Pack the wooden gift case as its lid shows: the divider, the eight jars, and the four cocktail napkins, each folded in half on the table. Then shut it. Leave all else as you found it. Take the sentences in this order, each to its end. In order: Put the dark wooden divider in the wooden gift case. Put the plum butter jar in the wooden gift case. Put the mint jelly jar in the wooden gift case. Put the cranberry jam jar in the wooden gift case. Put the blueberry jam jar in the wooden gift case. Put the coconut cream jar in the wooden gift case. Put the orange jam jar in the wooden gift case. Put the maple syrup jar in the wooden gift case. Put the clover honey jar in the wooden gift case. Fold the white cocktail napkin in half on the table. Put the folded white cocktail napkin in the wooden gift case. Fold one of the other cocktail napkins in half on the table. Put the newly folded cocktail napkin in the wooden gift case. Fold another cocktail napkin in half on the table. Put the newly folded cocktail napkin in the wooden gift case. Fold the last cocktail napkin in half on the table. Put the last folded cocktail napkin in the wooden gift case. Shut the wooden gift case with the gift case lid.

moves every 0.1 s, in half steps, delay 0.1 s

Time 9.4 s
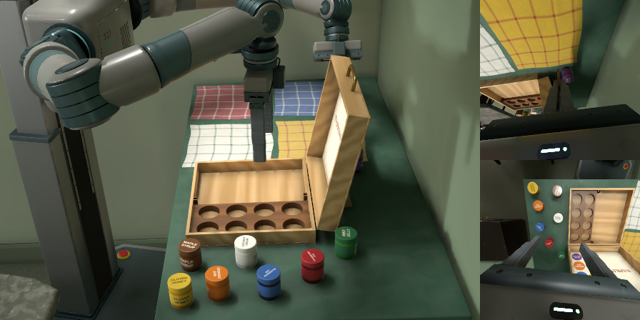C532 R504664528500600500515500599104e429612489 L559701642499584445600500499004e509650748

R472512460500494500500 L528398459
R472510460500492500495 L529398456
R470512461498492501500 L530398458499500498500
R472512460498492501496 L528398459
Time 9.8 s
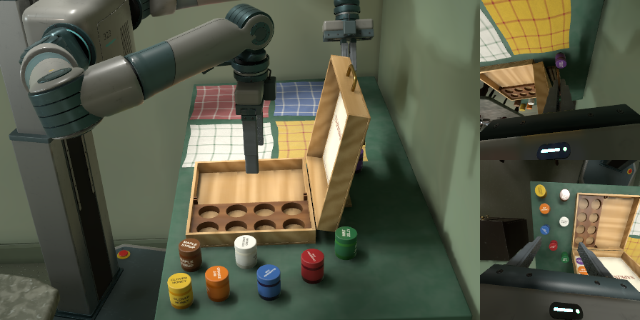C532 R499667521500600501511499599094e423614486 L564684635499584445600501499004e514641739

R472512460500494500500 L518396460
R472512460500494500495 L508396462e515440442
R470512461500492500500 L500394463e508438448
R471512462499492498495 L497394466e506438448
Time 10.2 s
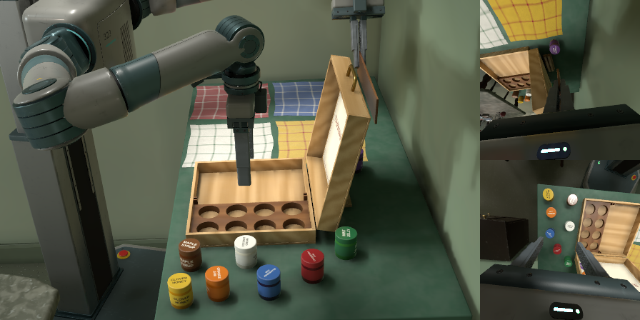C532 R495669513500600501506500600085e416617483 L568666627499584446600500499004e517631729

R471512462500492500500 L497394466e505440443
R473510464500494500500 L494396464e503442443
R480506474498496501500 L483416467e500454456
R490502488 L469436471e498466471
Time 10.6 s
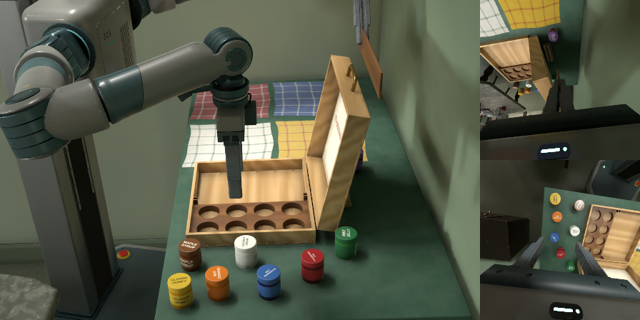C532 R490672506500600501501499600080e410620481 L568647621499584446600500499004e518620720

L460450476e497472482
L454456477
L438470480
L422484480
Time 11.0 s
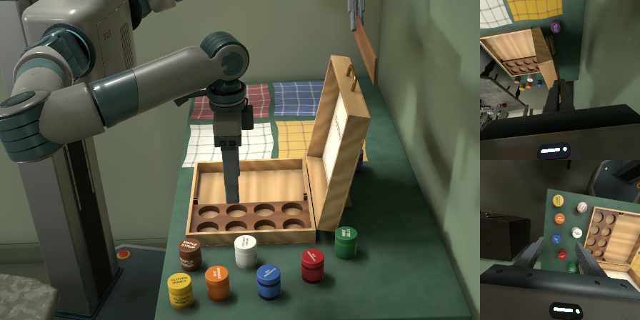C532 R489672504500600500501500600080e409621480 L562638616500584446600500499004e517614717

L410494484
L409496486
L407498487e496494516
L409500486499500502500e496492514
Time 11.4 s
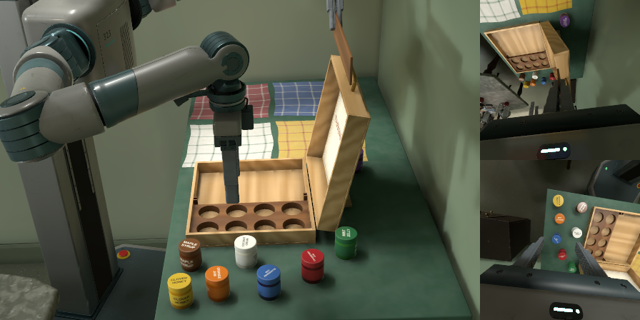C532 R489672504500600500501500600080e409621480 L548636612500584446600499500004e516613720

L409508488499494502500e494492516
L412516489498488501500e494492516
L412524491498484501500
L413526493499484502500
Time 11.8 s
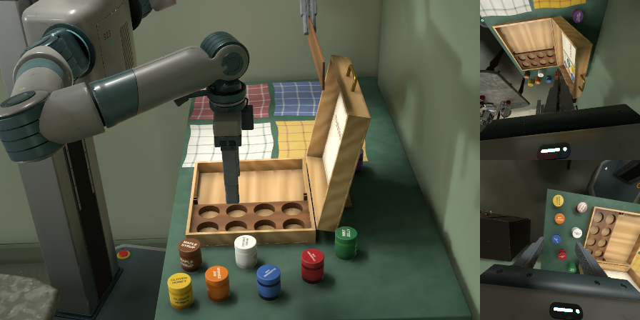C532 R489673504500600500501500600080e409621480 L533637609502584445600499503004e515611724

L413526493499484502500
L416528490501482502500
L422540489500480500500
L432554486500478500500
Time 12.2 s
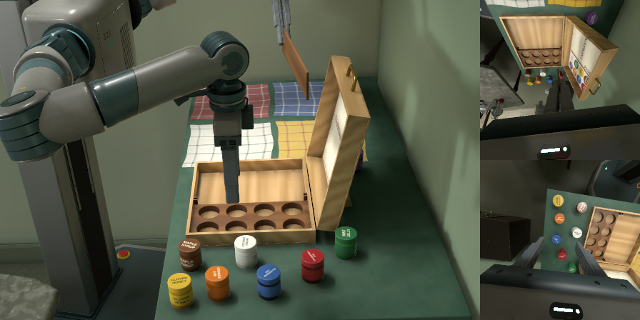C532 R489672504500600500501500600080e409621481 L518642607508584446599500514004e514609726

L438564486498476501500
L442568485499476502500e507502467
L442568485499476502500e508500460
L440568486500476500500
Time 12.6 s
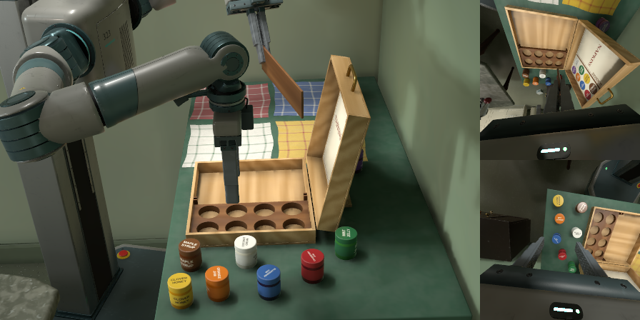C532 R489672504500600500501500600080e409621481 L507653604516583447596500529004e515608722

L440568486500476500500
L439568484500474500500
L441574481501470502500
L439578475498466501500
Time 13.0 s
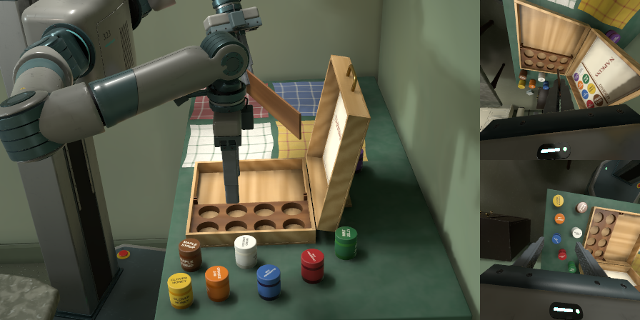C532 R489672504500600500501500600080e409621481 L497665601524584451590500543004e516608711

L438582472500464500500
L436582470500464500500
L436582470500464500500
L438580472498464501500
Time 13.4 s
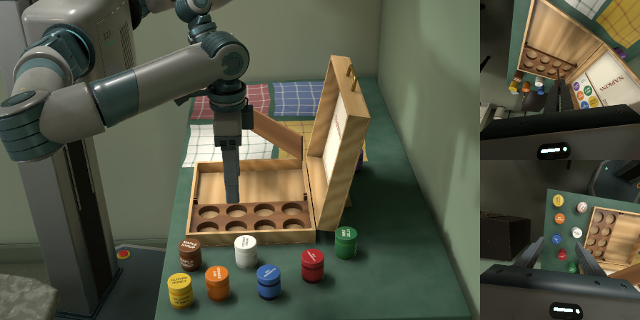C532 R489672504500600500501500600080e409621481 L486680596534584457579500561004e517612689

L445572474498462501500
L452562476498460501500e464542371
L456556477500458500500
L456554477500458500500
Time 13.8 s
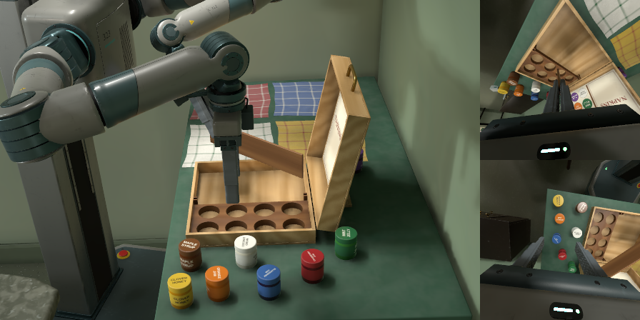C532 R489672504500600500501500600080e409621481 L477693591542584466562501578004e513621665

L456554477500460500500
L459554478499460498500
L467546478500460500500
L478538479498462501500
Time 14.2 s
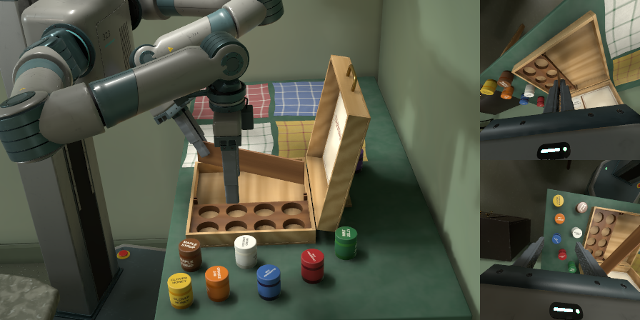C532 R489672504500600500501500600080e409620481 L470703586550584478540500591004e506629646

L486532479498462501500
L490532480498464499500
L490530480499464498500
L491532482500466500500
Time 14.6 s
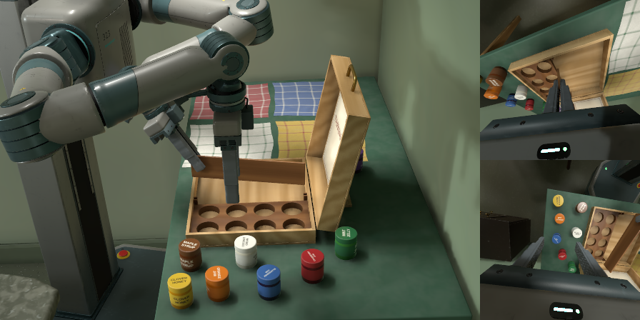C532 R489672504500600500501500600080e409620481 L467710582553584490517501598004e499637635

L494536487500476500500
L498542494
L502530501
L501516504
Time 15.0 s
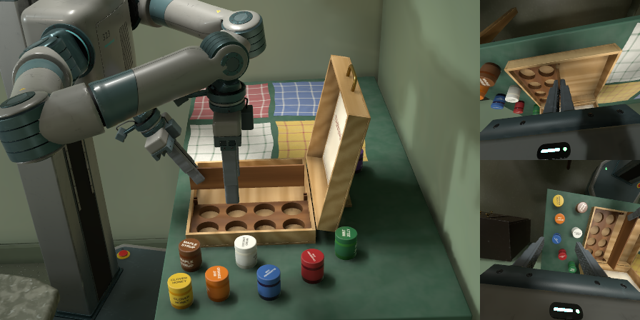C532 R489672504500600500501500600080e409620481 L466717579554584499501500600004e495643630

hold
hold
hold
hold
hold
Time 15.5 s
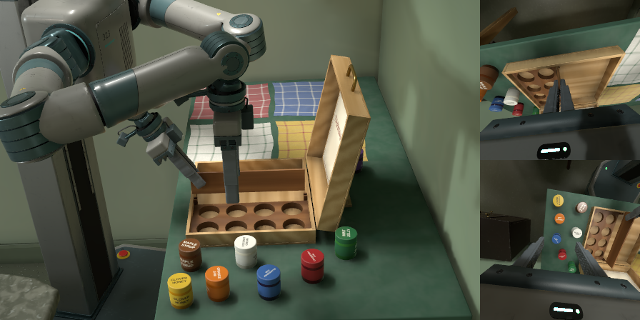C532 R489672504500600500501500600080e409620481 L466719579554584499502500600004e495645631

R497496505
R495494505 L499496502499498498500
hold
hold
hold
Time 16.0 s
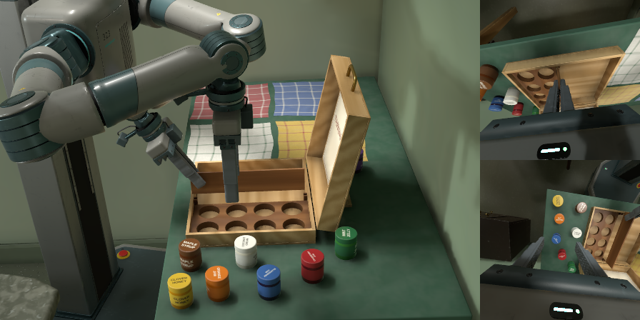C532 R489672505500600500501500600080e409620481 L466719579555584499501500600004e495645630

hold
L500504500
L502510499
L504516499
R499498502 L504516499
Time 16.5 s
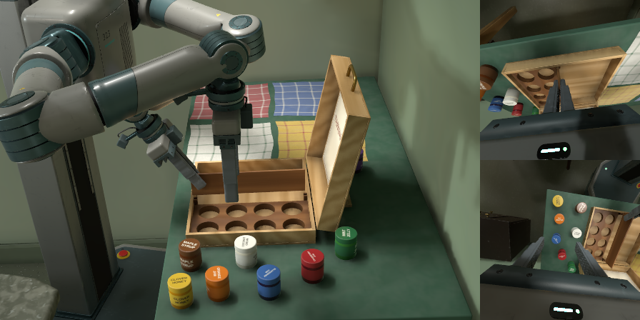C532 R489672505500600500501500600080e409620481 L466720579555584500501500600004e494645630

hold
hold
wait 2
L499500504
L499502504
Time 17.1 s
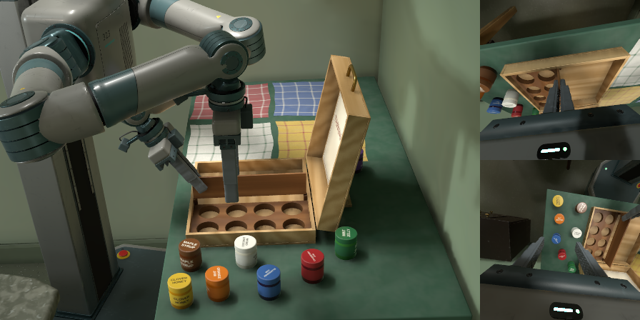C532 R489672504500600500501500600080e409620481 L467722579555584499501500600004e495646630

L499504504
L499508502
L499510502
L499512502
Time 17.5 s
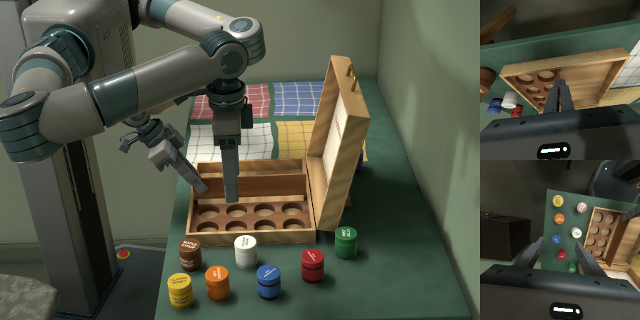C532 R489672504500600500501500600080e409620481 L467723579555584499501500600004e495647631

L499512502
L499516502
L499518502
L499520502
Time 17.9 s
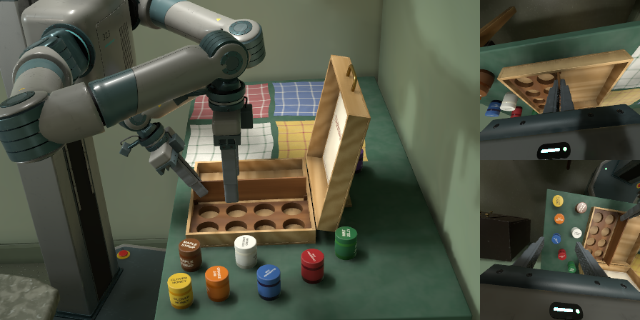C532 R489672504500600500501500600080e409620481 L467726579555584499501500600004e494649630

L499520502
L499518502
L499512502
hold
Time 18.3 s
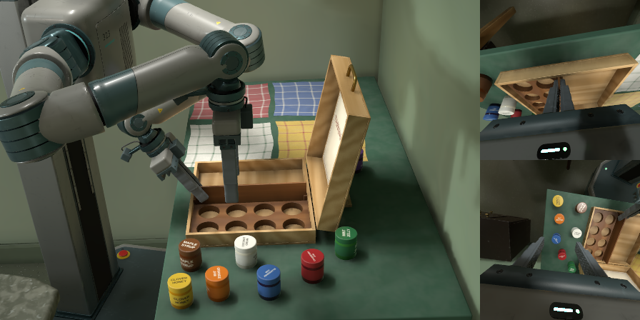C532 R489672504500600500501500600080e409620481 L467730579555584499501500600004e494651630

hold
L499500502500500500520
hold
hold
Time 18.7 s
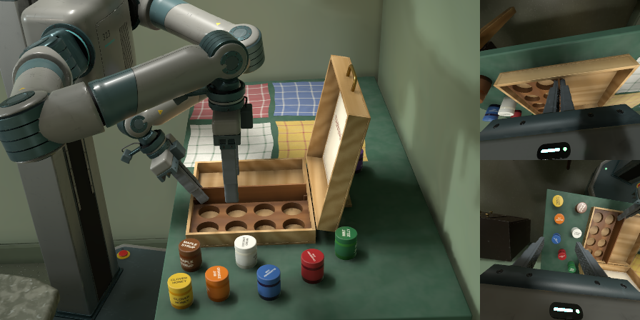C532 R489672505500600500501500600080e409620481 L467731579555584499501500600009e494652630

hold
L499494502
L501480502
L503462503
L504450505
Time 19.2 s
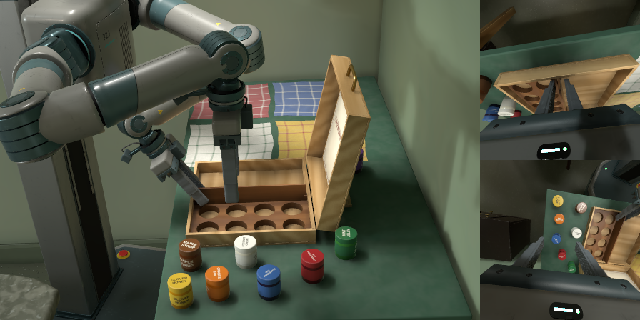C532 R489672504500600500501500600080e409620481 L467730579555584499501500600024e494651630

L504446505
L505446505
L505448505
L504462505
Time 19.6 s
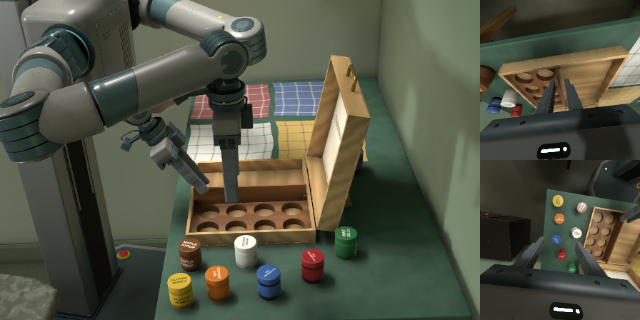C532 R489672505500600500501500600080e409620481 L468721579555584499501500600024e496647632

hold
hold
hold
L509470516499514496513e515468517
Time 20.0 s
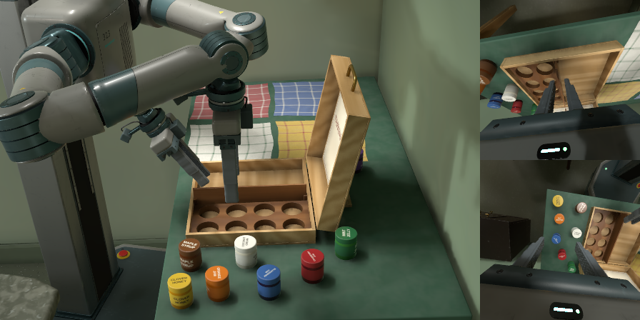C532 R489672505500600500501500600080e409620481 L469717580555584499501500600024e496644632

L519440532498530494526e529426538
L529418544498540492500e541400557
L529418546500542492503e539394564
L537434544498542492500e540410578
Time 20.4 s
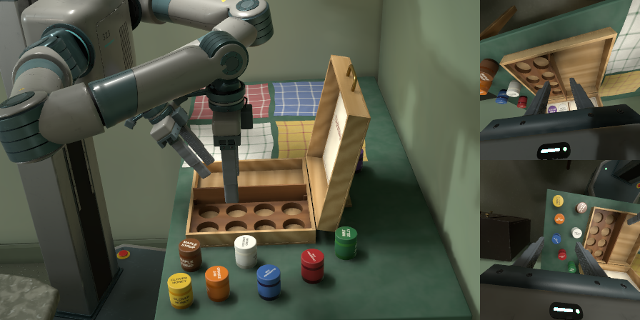C532 R489672504500600500501500600080e409620481 L471709584556582491515501599050e501634638

L546452539498542494500
L552466537498542494500
L554470537498542494505
L552472537496542495500
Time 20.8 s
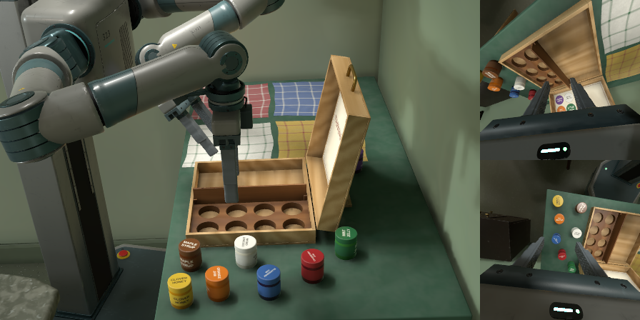C532 R489672504500600500501500600080e409620481 L479699590555580475540501592053e508621653

L552472537496540495503
L552472537496540495500
L552472537496542495503e525474651
L550472538496542495500
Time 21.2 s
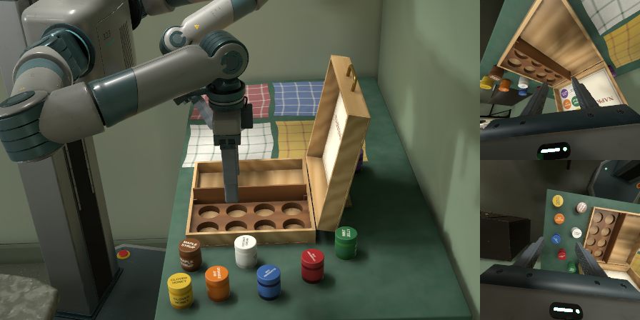C532 R489672505500600500501500600080e409620481 L489695597550577460562501579061e516616676

L548472537497540497500
L532480526497528497500
L516488514
hold
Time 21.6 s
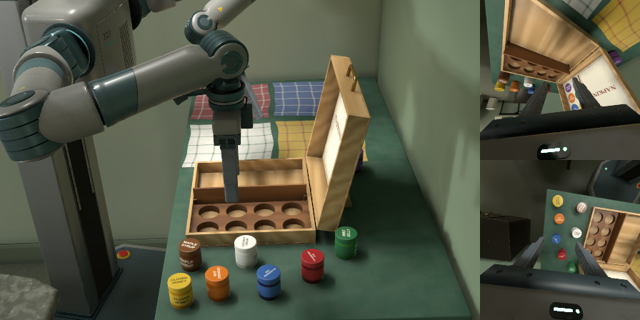C532 R489672505500600500501500600080e409620480 L497690602541575448578500562064e518612701

hold
hold
L511466516498502499500
L525432528495506495500
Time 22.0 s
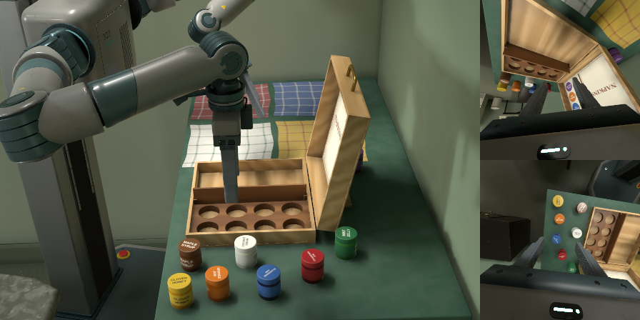C532 R489672504500600500501500600080e409621480 L498690602540575447580500560064e518612703

L535406536492510494500e473442605
L535402538490512494500e465444612
L535402536490512494500e460448611
L532408535490510494500e460460603
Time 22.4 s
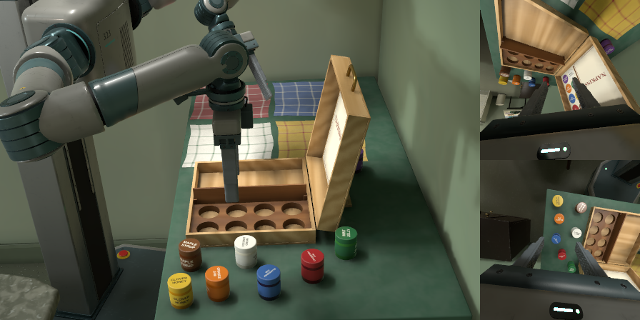C532 R489672505500600500501500600080e409620481 L503677608539572443583500557064e514604718

L523434523493508496500e470474571
Le485490535
L501490504
hold
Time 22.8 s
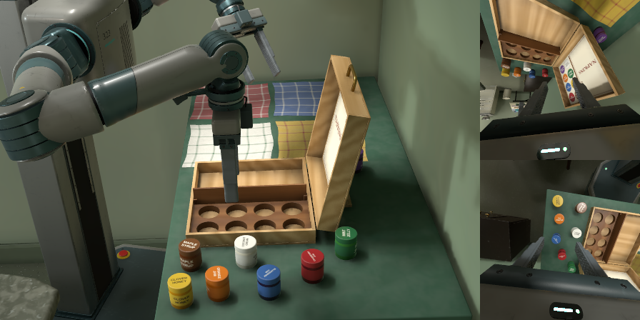C532 R489672505500600500501500600080e409621480 L507665612538568437585501552064e508598732

L499498502
L502500506
L519518517504508501500
L540540532511518503500
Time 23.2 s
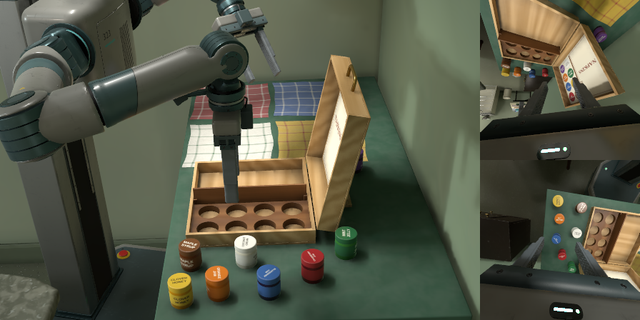C532 R489672504500600500501500600080e409621480 L508664612538568437585500552064e508598732

L554554543514524506500
L559558546515526508500
L559558546515526508500
L558556544514526506500
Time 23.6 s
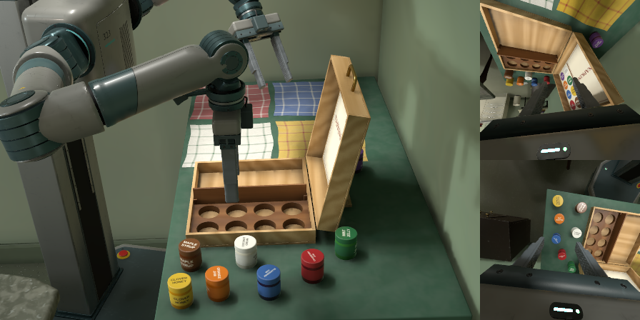C532 R489672505500600500501500600080e409621481 L516673618528574439591500541064e506602741

L559552542514524504500
L561550539511522503500
L560548537511522501500
L560548537510522499500e510536506
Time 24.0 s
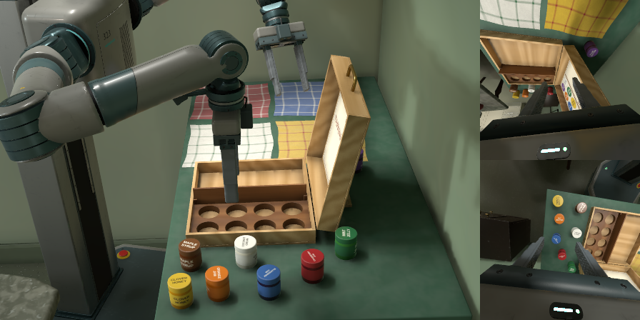C532 R489672504500600500501500600080e408621480 L527683625516580442596501527064e506605745

L560548535508522500500
L561548533508520500500
L563548526506518500500
L565546517504516499500
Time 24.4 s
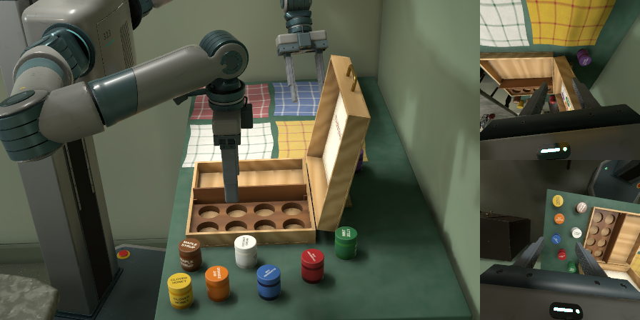C532 R489672505500600500501500600080e408621480 L538692631508583444599500514064e507612746

L565546509502514499500
L566544506500512500500
L568544504499512498500e522550467
L566546505499512498500
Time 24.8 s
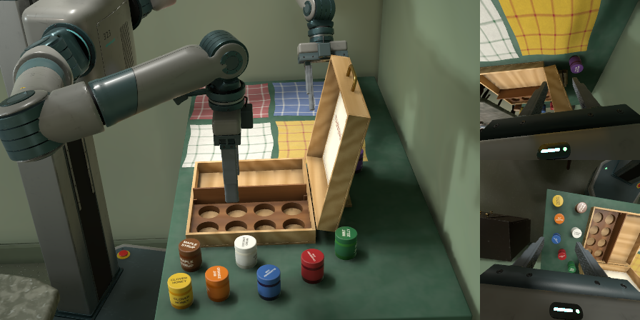C532 R489672505500600500501500600080e408621480 L549700633502584445600501504064e511623744

L557546497
L548548487499504498503
L542548480499500498500
L537546477
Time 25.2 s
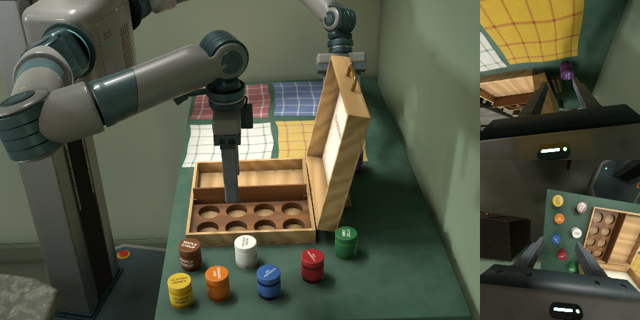C532 R489672505500600500501500600080e408621480 L560708632499584445600501499067e514631738

L525532485
hold
hold
hold
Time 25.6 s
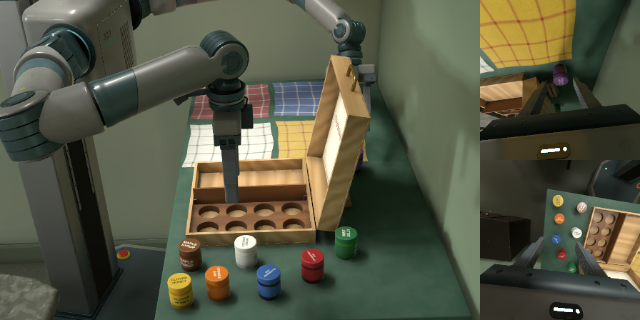C532 R489672504500600500501500600080e408621480 L566715629499584445600500499067e516636732

L498514492
L498530480500500500497e509514473
L498544471500500500497
L500546469
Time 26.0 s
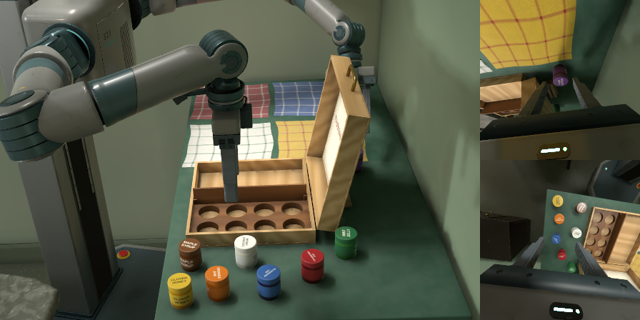C532 R488672505500600500501500600080e408621480 L565717627499584445600500499064e517637730

L498546471
L498544471
L498544471
L496542472
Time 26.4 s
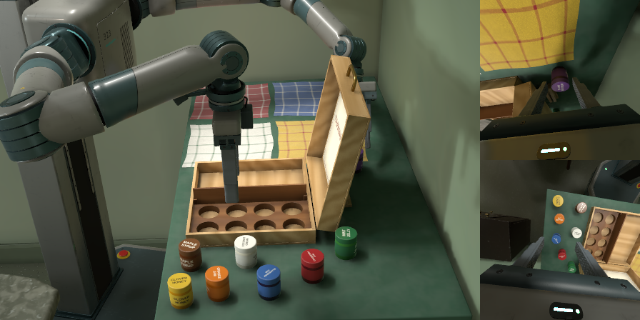C532 R489672504500600500501500600080e408621480 L566725622499584445600500499064e518642724

L499530482
hold
hold
L497498503500500500493
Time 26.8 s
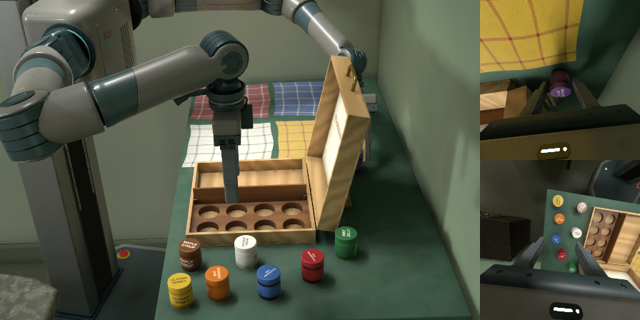C532 R489672504500600500501500600080e408621480 L566731617499584445600500499064e519646720

hold
hold
L498498501500500500493
hold
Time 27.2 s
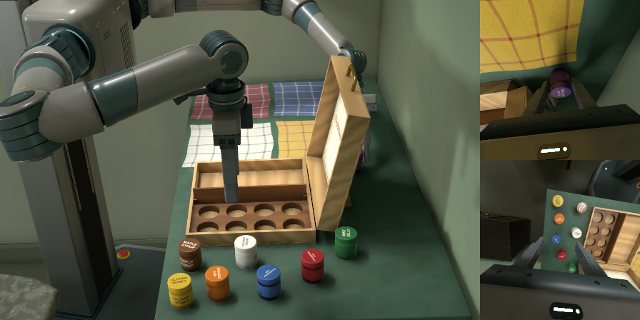C532 R489672505500600500501500600080e408620480 L565731617499584445600500499057e519646720

L499496502500500500493
hold
hold
hold
L499498502499500498493
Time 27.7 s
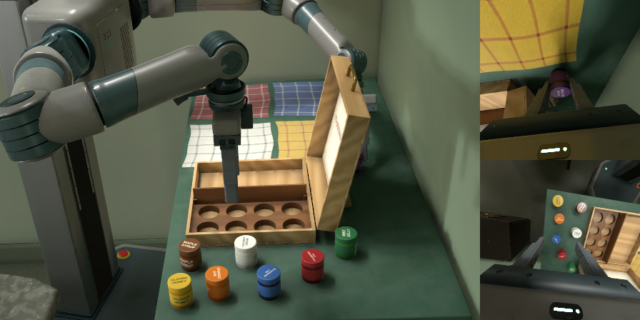C532 R489672504500600500501500600080e408621480 L565731617499584446600500499048e519646720

L499498502499500498504
hold
hold
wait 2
L499474517e499484511
